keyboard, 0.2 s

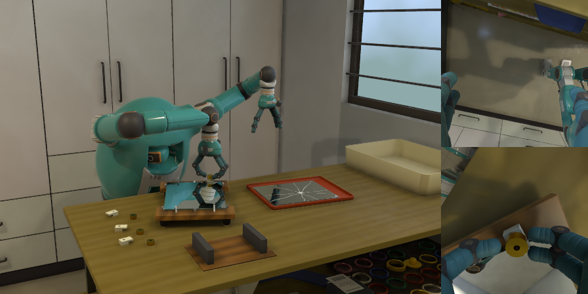R -39 576 1731, 1 100 0, 93 -1 -36, 27, tips 0 -23 129, 12 22 130, -12 21 130. L 203 469 2120, 0 100 1, -79 0 -61, 126, tips 0 75 145, 12 -74 147, -12 -74 147. Base. Camera 640, 0 26 97, 100 0 0

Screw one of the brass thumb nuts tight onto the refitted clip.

R> a1 w1 q22 x8 thumb 0 1 0
